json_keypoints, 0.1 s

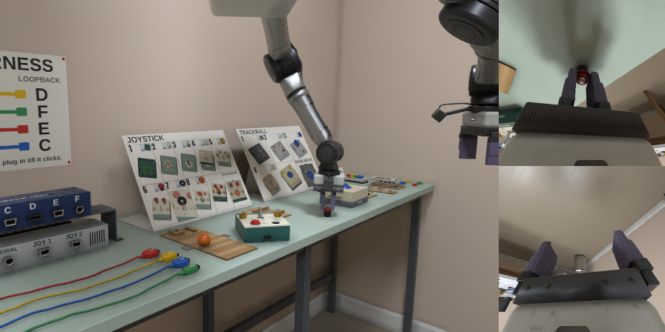R 537 87 247, 0 0 -100, 0 100 0, 94. L 276 456 38, 0 0 -100, 96 -26 0, 20. Base. Camera -45 -825 362, 5 99 -15, 100 -5 1
{"right": {"points": [536.9, 87.0, 367.1, 536.9, 30.0, 247.1, 537.0, 144.0, 247.1]}, "left": {"points": [276.1, 456.1, 158.2, 295.0, 450.9, 38.1, 256.6, 461.4, 38.3]}, "base": [0.0, 0.0, 0.000]}

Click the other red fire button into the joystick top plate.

{"right": {"points": [536.9, 87.0, 367.2, 536.9, 30.0, 247.2, 537.0, 144.0, 247.1]}, "left": {"points": [267.5, 446.7, 172.9, 282.9, 444.0, 52.8, 251.4, 449.3, 52.9]}, "base": [-0.1, -0.1, 0.000]}
